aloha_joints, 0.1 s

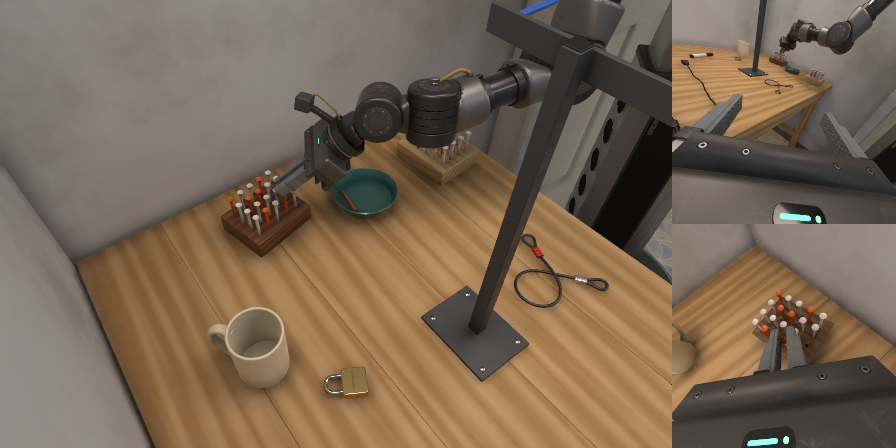R joints 21 8 53 76 31 -40 -17, 418 -749 104, 22 -72 -65, -96 -29 0, 9. L joints 50 31 -114 60 29 60 -116, 467 108 123, -9 -99 -7, -100 9 4, 110. Torso joints 910. Camera 983 -505 683, -64 -18 -75, -23 97 -3
[0.866, 0.539, -1.994, 1.053, 0.505, 1.039, -2.019, 1.00, 0.368, 0.137, 0.930, 1.324, 0.546, -0.694, -0.300, 0.09, 0.910]

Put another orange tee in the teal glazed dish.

[0.866, 0.539, -1.994, 1.053, 0.505, 1.038, -2.019, 1.00, 0.378, 0.146, 0.883, 1.437, 0.654, -0.803, -0.390, 0.00, 0.910]
